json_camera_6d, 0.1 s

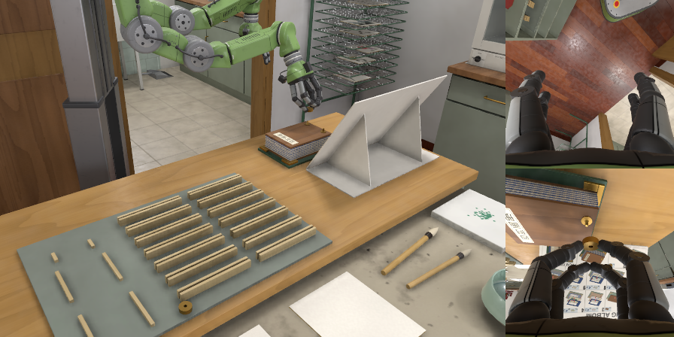R 197 -210 1442, 39 92 8, 67 -35 66, 19, tips 18 -16 146, 18 19 146, -18 7 143, -18 -7 142. L -11 -458 1811, -2 88 48, -96 -15 24, 126, tips 19 74 147, 18 -74 147, -18 -74 147, -18 74 147. Base. Camera 651, 2 -87 -49
{"right": {"position": [0.197, -0.210, 1.442], "rotation": [-0.629, 0.202, 0.751, 0.670, -0.349, 0.655], "gripper": 0.019, "thumb": [0.018, -0.016, 0.146], "index": [0.018, 0.019, 0.146], "middle": [-0.018, 0.007, 0.143], "ring": [-0.018, -0.007, 0.142]}, "left": {"position": [-0.011, -0.458, 1.811], "rotation": [-0.287, 0.456, -0.842, -0.958, -0.155, 0.243], "gripper": 0.126, "thumb": [0.019, 0.074, 0.147], "index": [0.018, -0.074, 0.147], "middle": [-0.018, -0.074, 0.147], "ring": [-0.018, 0.074, 0.147]}, "base": [0.000, 0.000, 0.000]}

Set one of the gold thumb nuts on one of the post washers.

{"right": {"position": [0.196, -0.209, 1.440], "rotation": [-0.628, 0.201, 0.752, 0.670, -0.352, 0.654], "gripper": 0.004, "thumb": [0.018, -0.006, 0.142], "index": [0.018, 0.005, 0.141], "middle": [-0.018, 0.004, 0.141], "ring": [-0.018, -0.004, 0.141]}, "left": {"position": [-0.012, -0.458, 1.808], "rotation": [-0.288, 0.459, -0.841, -0.958, -0.155, 0.243], "gripper": 0.126, "thumb": [0.019, 0.074, 0.147], "index": [0.018, -0.074, 0.147], "middle": [-0.018, -0.073, 0.147], "ring": [-0.018, 0.074, 0.146]}, "base": [-0.001, -0.001, -0.001]}
